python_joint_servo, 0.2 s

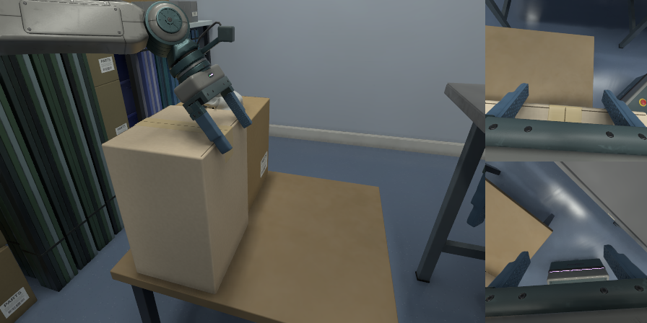R joints 57 -22 6 -13 -65 24, 693 43 730, 0 0 -100, 0 -100 0, 110. L joints -5 39 91 66 -61 -52, 506 427 766, 41 -40 -82, -70 -71 0, 110. Torso joints 801. Camera 298 -26 973, 39 79 -48, 89 -45 -2
right.servo_j([0.994, -0.376, 0.102, -0.223, -1.138, 0.415])
right.gripper.move(0.110)
left.servo_j([-0.094, 0.688, 1.586, 1.154, -1.069, -0.909])
left.gripper.move(0.110)
torso.move(0.801)

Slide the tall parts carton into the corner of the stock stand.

right.servo_j([0.994, -0.377, 0.103, -0.225, -1.139, 0.416])
left.servo_j([-0.147, 0.752, 1.584, 1.221, -1.027, -0.938])
